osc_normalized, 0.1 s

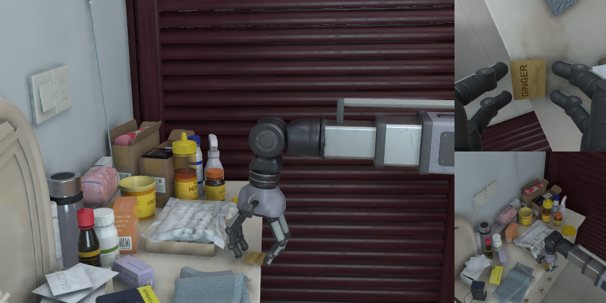R 427 -511 577, 5 -10 -99, 45 -88 11, 45, tips 18 -30 146, 18 31 146, -18 31 147, -18 -30 147. Camera 1114 213 1069, -62 -73 -27, -76 65 -2

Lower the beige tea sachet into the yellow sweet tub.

[-0.003, 0.006, 0.012, -0.059, -0.035, 0.014, 0.29, 0.000, 0.000, 0.000, 0.000, 0.000, 0.000, 0.000, 0.000, 0.000, 0.000, 0.000, 0.000]
